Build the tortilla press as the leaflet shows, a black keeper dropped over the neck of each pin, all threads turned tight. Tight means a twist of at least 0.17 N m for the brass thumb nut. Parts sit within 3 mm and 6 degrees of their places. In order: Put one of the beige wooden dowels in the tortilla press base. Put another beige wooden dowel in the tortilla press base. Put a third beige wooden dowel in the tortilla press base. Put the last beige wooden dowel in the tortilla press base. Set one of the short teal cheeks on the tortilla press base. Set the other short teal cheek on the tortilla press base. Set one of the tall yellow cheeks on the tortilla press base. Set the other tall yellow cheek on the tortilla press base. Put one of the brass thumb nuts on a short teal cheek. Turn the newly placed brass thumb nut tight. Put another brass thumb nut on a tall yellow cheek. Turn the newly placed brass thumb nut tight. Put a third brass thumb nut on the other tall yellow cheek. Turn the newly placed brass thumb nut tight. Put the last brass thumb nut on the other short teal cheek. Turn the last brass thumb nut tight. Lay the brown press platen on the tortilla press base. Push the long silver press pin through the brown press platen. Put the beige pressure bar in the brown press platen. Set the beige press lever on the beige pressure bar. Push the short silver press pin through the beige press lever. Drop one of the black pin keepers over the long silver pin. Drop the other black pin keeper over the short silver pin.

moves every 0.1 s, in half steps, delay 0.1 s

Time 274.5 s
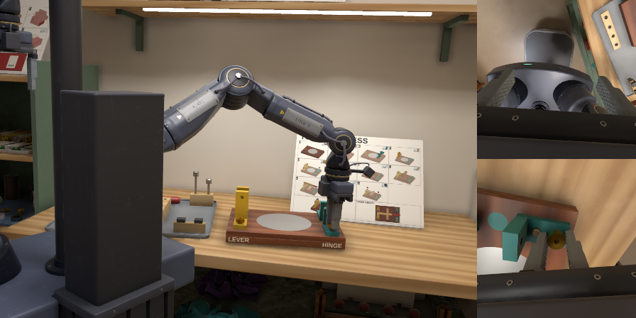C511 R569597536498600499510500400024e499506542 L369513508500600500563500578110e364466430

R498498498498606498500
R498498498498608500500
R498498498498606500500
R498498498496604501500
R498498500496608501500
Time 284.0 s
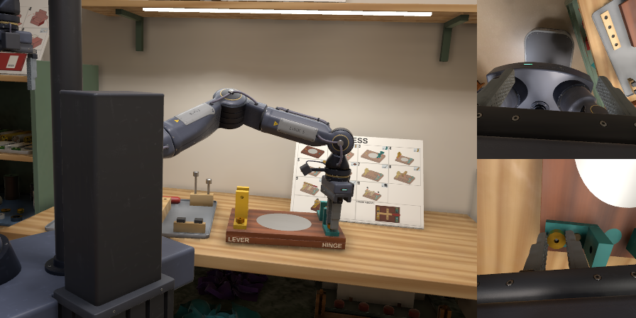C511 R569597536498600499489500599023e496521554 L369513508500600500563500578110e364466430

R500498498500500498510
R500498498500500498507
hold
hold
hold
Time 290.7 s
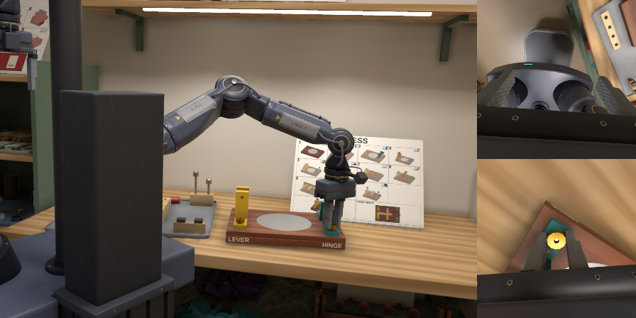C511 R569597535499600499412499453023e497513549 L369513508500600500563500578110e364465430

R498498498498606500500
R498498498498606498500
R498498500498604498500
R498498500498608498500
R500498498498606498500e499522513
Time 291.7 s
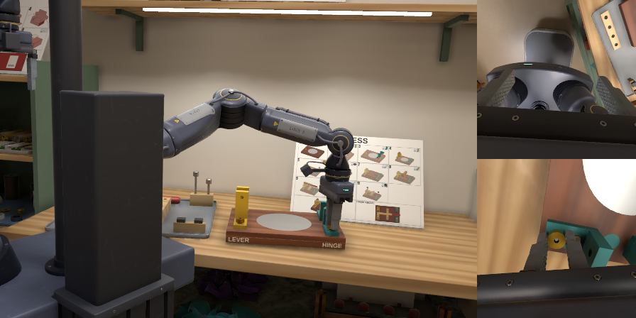C511 R569597536498600499484500599023e496521555 L369513508500600500563500578110e364466430

R498498498500500500500
hold
R498498498500500500510
R498498498500500500507
hold
hold
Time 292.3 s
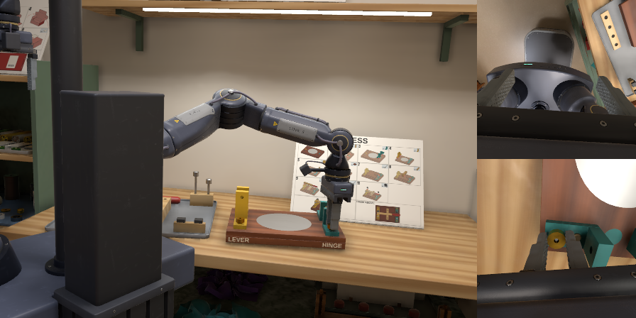C511 R569597536499600499489501599029e496521555 L369513508500600500563500578110e364466430

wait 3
R500500498
R500500498500476500500
R500500498500434500500e502496498
R500498500502406502500
R498498500502398502500
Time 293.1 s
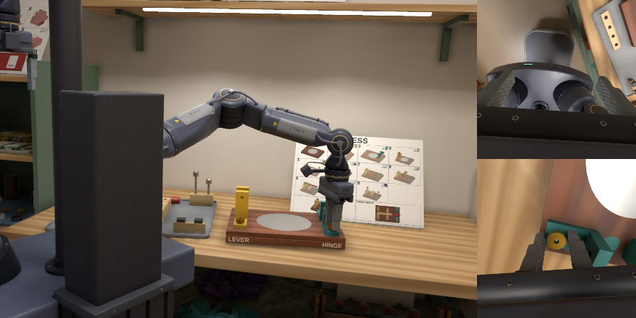C511 R569597535499600499467501594030e496520555 L369513508500600500563500578110e364466430

R500498498502394502500
R500498498502394502500e502490491
R500498498502396502500
R498498498502394500500
R498498498502394500500
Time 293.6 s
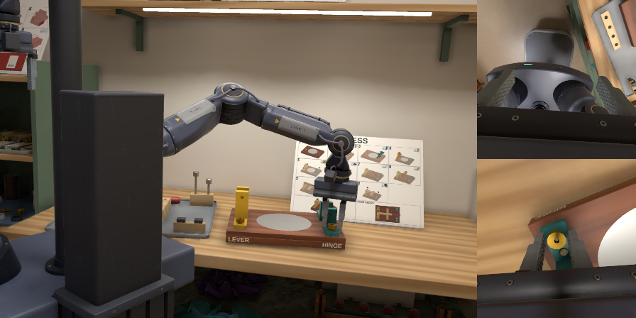C511 R569597536498600499404498526030e497517552 L369513508500600500563500578110e364466430

R498498498502394502500
R500498498502396502500
R500498498502394500500
R498498498502394502500
R500498498500394502500e502494491
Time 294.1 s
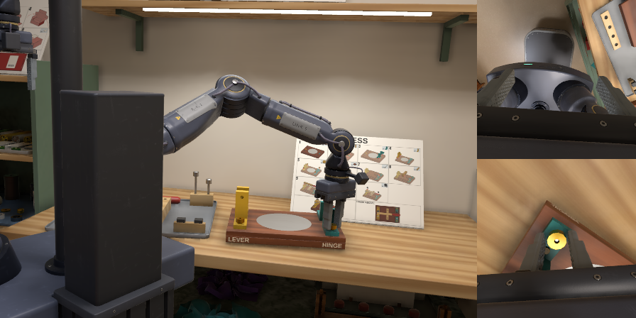C511 R569597536499600499425498434030e497512548 L369513508500600500563500578110e364466430

R500498498500394500500
R498498500502392502500
R498498498502394502500
R500498498502396500500
R500498498502394500500
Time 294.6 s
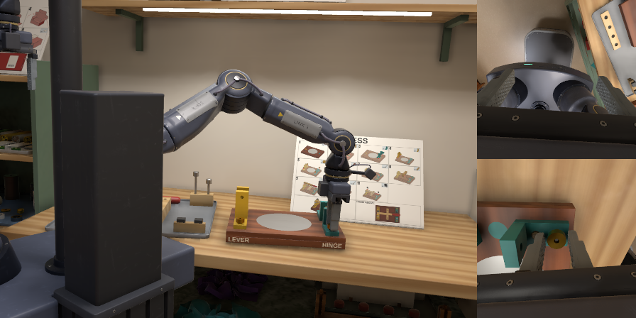C511 R569597536498600499513499401030e498509544 L369513508500600500563500578110e364466430

R498498498502392502500
R500498498500394502500
R500498498500394500500
R498498498502394500500
R498498498502394502500
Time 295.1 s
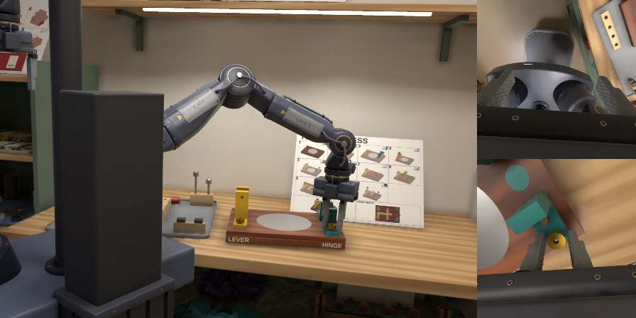C511 R569597536498600499589501455030e499505540 L369513508500600500563500578110e364466430

R500498498502394502500
R500498498502392502500
R498498498502394500500
R498498498502394500500
R500498498500418500500
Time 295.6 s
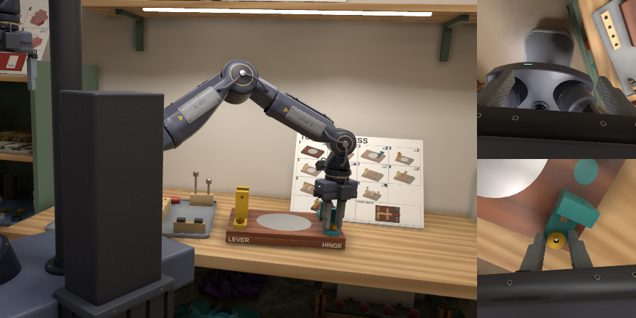C511 R569597536498600499587502550030e501502534 L369513508500600500563500578110e364466430

R500498500500460500500
hold
R498498498500500500500
R498498498500500500470
hold
hold
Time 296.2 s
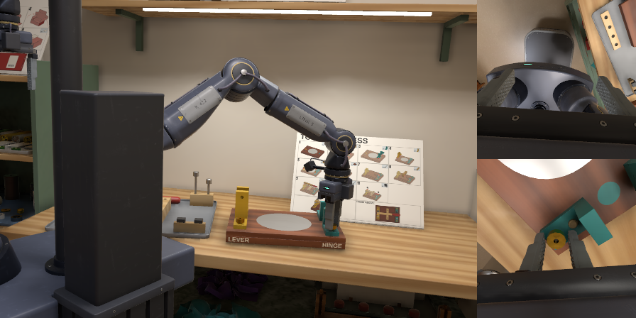C511 R569597536499600499562502578030e501501533 L369513508500600500563500578110e364466430

hold
hold
hold
R500498498500524500500e498506511
R500498498500566500500
R500498498500594498500
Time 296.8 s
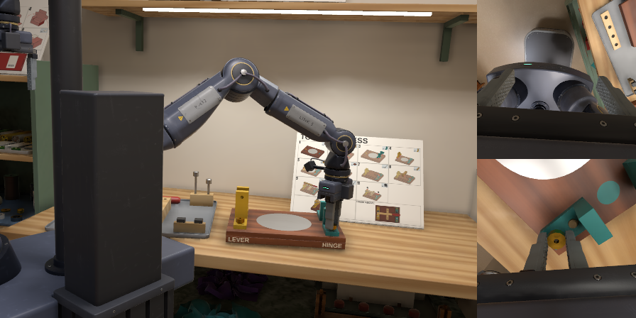C511 R569597536498600499567502574023e501502533 L369513508500600500563500578110e364466430

R500498498498604498500
R500498498498606498500
R500498498498606500500
R498498498498606498500
R498498498498606498500
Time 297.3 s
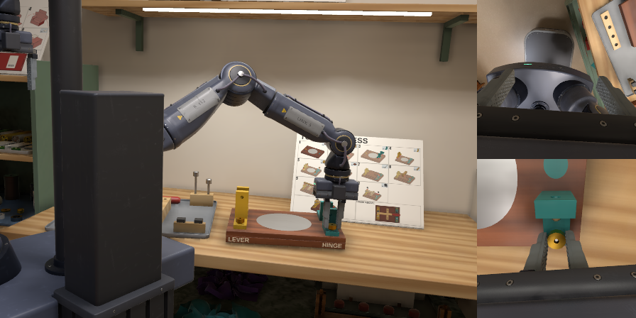C511 R569597536498600499599502490023e500504538 L369513508500600500563500578110e364466430

R498498498500606498500
R498498498500608500500
R498498498498606500500
R498498498498606500500
R500498498498606498500
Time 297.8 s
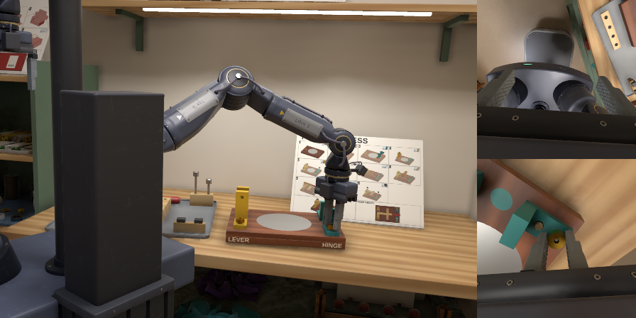C511 R569597536498600499547500412023e499507542 L369513508500600500563500578110e364466430

R500498498498606498500
R500498498498608498500e495520524
R498498498498604498500
R498498498496606499500
R498498498498604500500
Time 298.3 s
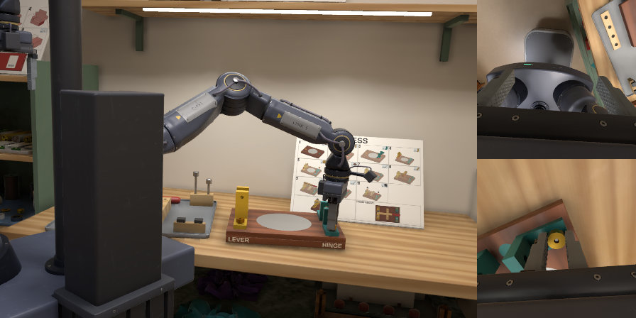C511 R569597536499600500452499412022e498511547 L369513508500600500563500578110e364465430

R498498498498606500500
R498498498498608500500
R498498498498604498500
R498498498498608498500
R498498498498606500500
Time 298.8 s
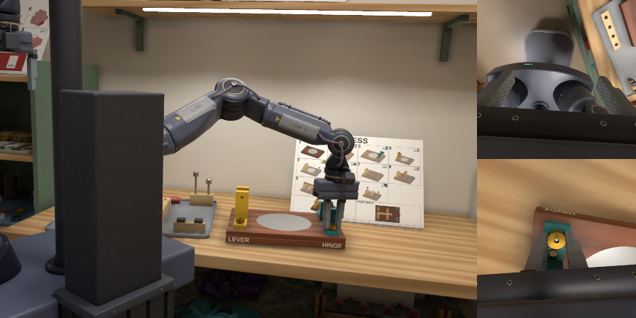C511 R569597536499600499400498491022e497515551 L369513508500600500563500578110e364465430

R498498498498604500500e501522512
R500498498498604498500
R500498498498608498500
R498498498498606498500
R498498498496604499500
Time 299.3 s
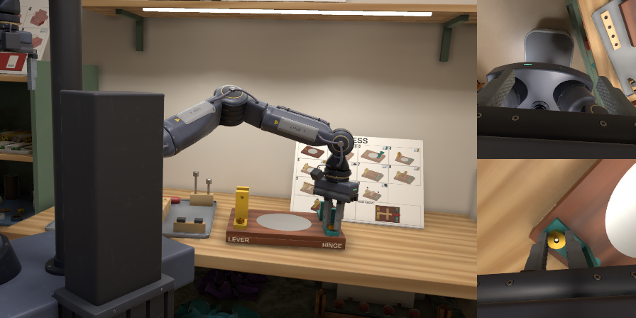C511 R569597536498600500437499578022e497519553 L369513508500600500563500578110e364466430

R498498498498584498500e499520513
R498498498498542500500
R498498498498510500500
hold
hold
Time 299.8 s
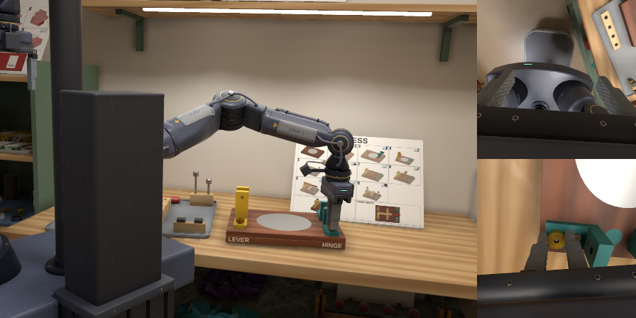C511 R569597536498600499489500599022e496522555 L369513508500600500563500578110e364466430

R498498498500500500510
R498498498500500500508
hold
hold
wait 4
R500500498500476500500
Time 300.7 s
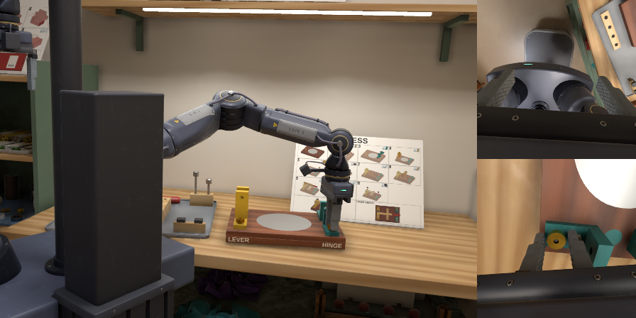C511 R569597536498600499489500599030e496522555 L369513508500600500563500578110e364466430

R500500498500434500500
R500498500502406500500
R500498498502398500500
R500498498502392502500
R500498498502394502500
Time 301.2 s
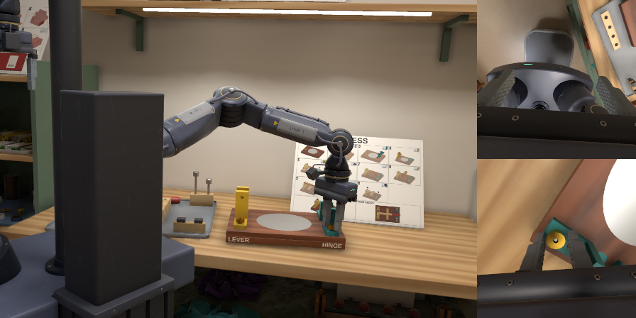C511 R569598536499600499435500576030e496519554 L369513508500600500563500578110e364466430

R498498498502392502500e502490491
R498498498502394500500
R500498498502394500500
R500498498500394502500
R498498498500394502500
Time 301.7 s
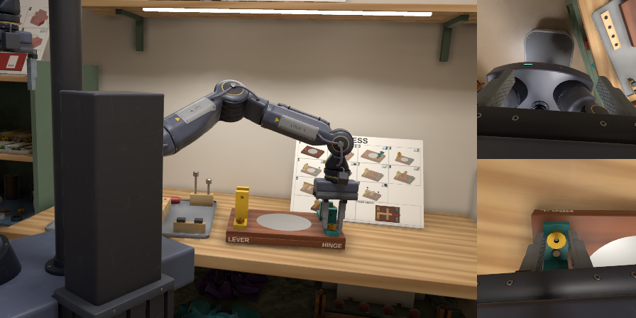C511 R569597535499600499401499488030e497515551 L369513508500600500563500578110e364466430

R500498498502394502500
R500498498502392502500
R498498500502392502500
R498498500502394500500
R498498498502392500500e502488489
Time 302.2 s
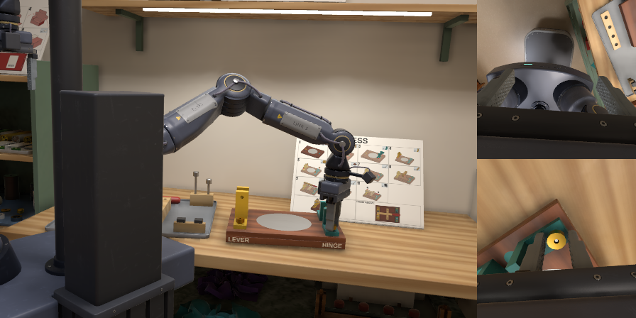C511 R569597536498600499455498411030e498511547 L369513508500600500563500578110e364466430

R499498496502392502500
R500498498502394502500
R500498498502394502500
R498498500502394502500
R498498498502392500500
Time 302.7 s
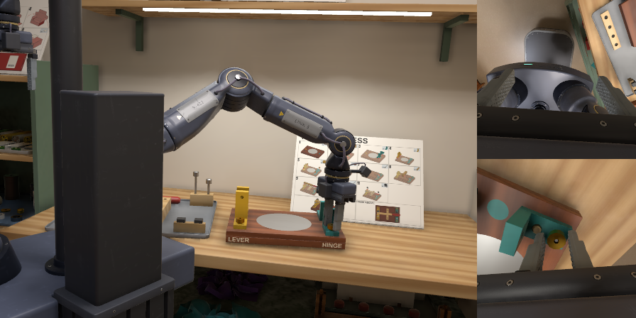C511 R569597535498600499549500413030e499507542 L369513508500600500563500578110e364466430

R500498498502392500500
R500498498500394500500
R500498498500394500500
R498498498502394502500
R498498498502396502500
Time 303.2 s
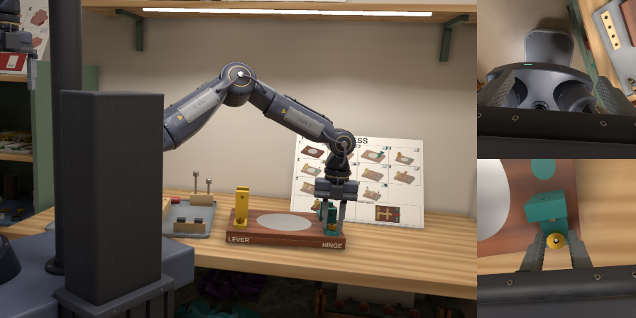C511 R569597536499600499600501494030e500504538 L369513508500600500563500578110e364466430

R498498500502394502500
R498498498502394500500e504496489
R500498498502416500500
R500498498500458500500
hold
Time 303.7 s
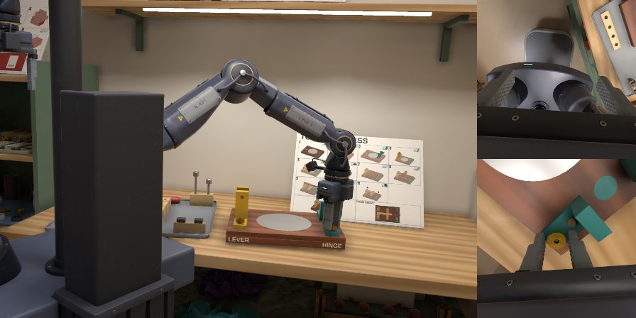C511 R569597536498600499566502575030e501502534 L369513508500600500563500578110e364466430

hold
R498500498500502500470
hold
hold
hold
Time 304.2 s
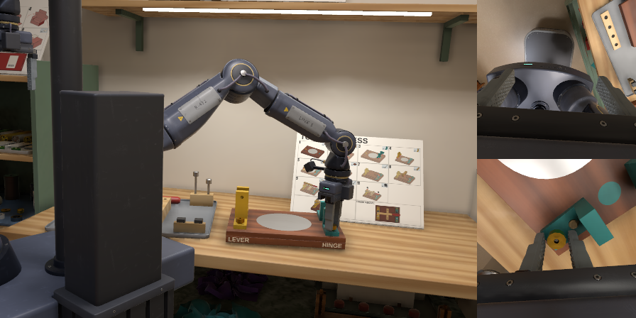C511 R569598535498600499563502578030e501502534 L369513508500600500563500578110e364466430

hold
hold
R498498498500522500500
R498498498500564500500
R498498498500596498500
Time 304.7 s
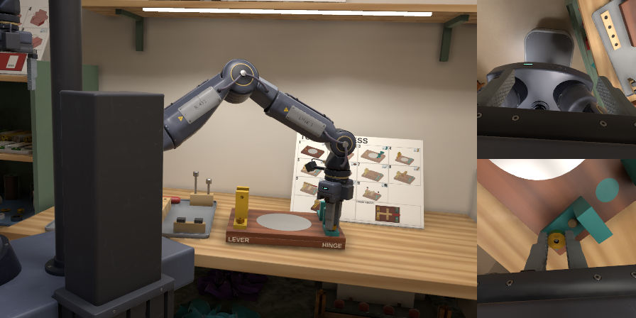C511 R569598536498600499572502570022e501502534 L369513508500600500563500578110e364466430

R498498498498606498500
R498498498498604498500
R498498498498606500500
R498498498498608500500
R500498498498606498500
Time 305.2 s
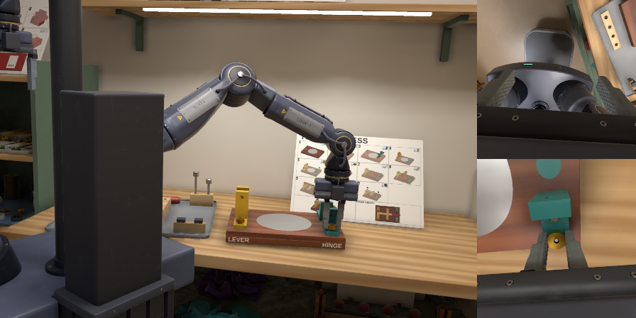C511 R569598536498600500598502480022e500504538 L369513508500600500563500578110e364466430

R500498498498606498500
R500498498498606498500
R498498498498604498500
R498498498498606498500
R498498498498608498500
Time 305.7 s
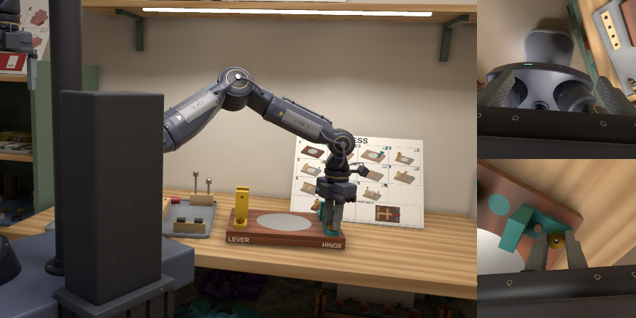C511 R569598536499600500538500408022e499507542 L369513508500600500563500578110e364466430

R498498498496606501500
R498498498496606501500
R500498498498606498500e496520521
R500498498498604498500
R498496498496606499500
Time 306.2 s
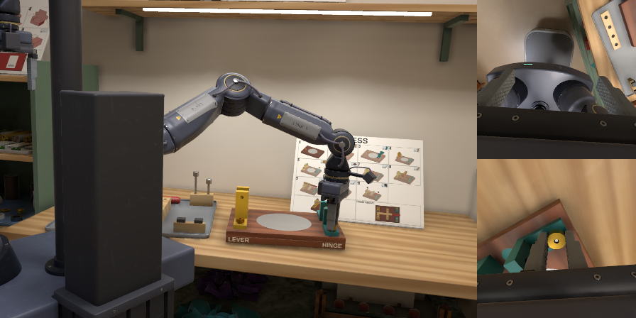C511 R569598536498600500445499417022e498511547 L369513508500600500563500578110e364466430

R498496498496608499500
R498496498498608500500
R498496498498608500500
R500496498498606498500
R500496498498610498500
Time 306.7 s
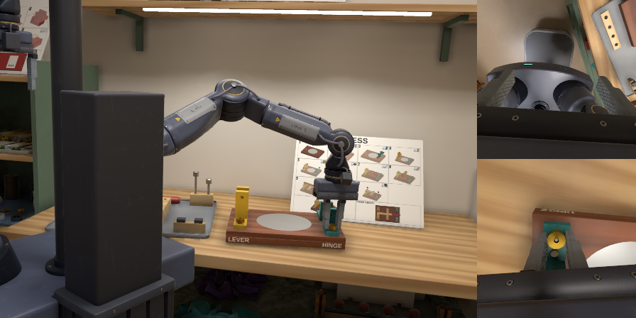C511 R569598536498600499400498498024e497515550 L369513508500600500563500578110e364466430

R498498498498610498500e499520515
R498498498498586500500
R498498498500544500500
hold
hold
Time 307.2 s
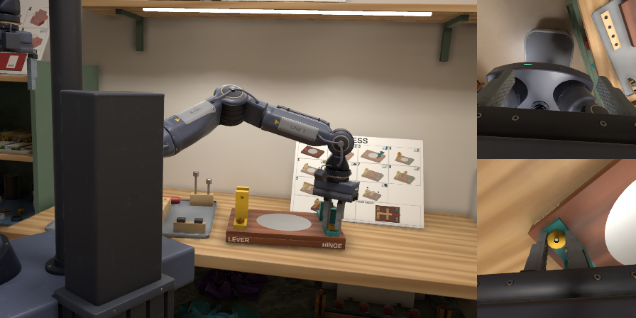C511 R569597536498600499421499561022e497518553 L369513508500600500563500578110e364466430

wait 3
R496498499
hold
hold
R496498499500546500500
R496500499498588500500
R496500499498608498500e497522515
R496500501500604498500
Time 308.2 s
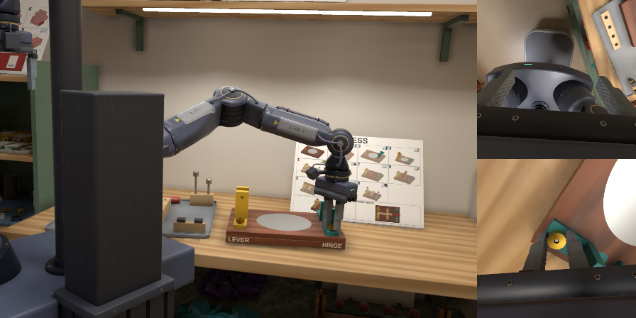C511 R569597535498600499451500587025e496519554 L369513508500600500563500578110e364466430

R498498500500566500500
R498498500500524500500
hold
hold
R500498498500502500511
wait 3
